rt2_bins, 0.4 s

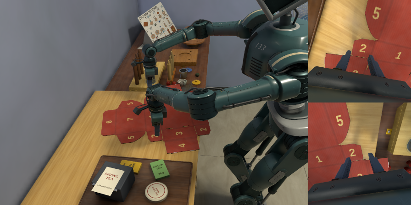R 591 -281 65, 9 10 -99, 15 -99 -9, 51. L 535 66 58, 9 -8 -99, 15 -98 9, 50. Base. Camera 404 1023 878, 11 -81 -57, -99 -6 -10

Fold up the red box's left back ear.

0 120 130 99 128 128 130 138 127 131 99 128 128 128 140 128 128 128
